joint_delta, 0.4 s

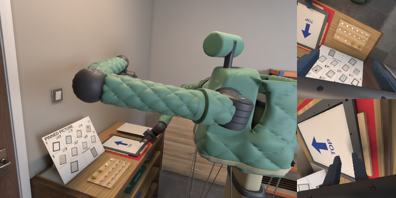R joints 48 75 -97 134 2 -66 9, 520 -374 73, 63 -12 -77, -75 15 -64, 24. L joints 99 21 -85 110 -79 95 -91, 633 -97 511, 0 0 -100, 0 100 0, 110. Torso joints 857. Base. Camera 317 983 794, 13 -96 -25, -99 -15 6

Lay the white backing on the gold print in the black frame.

R498505500501496504501500 B500500500
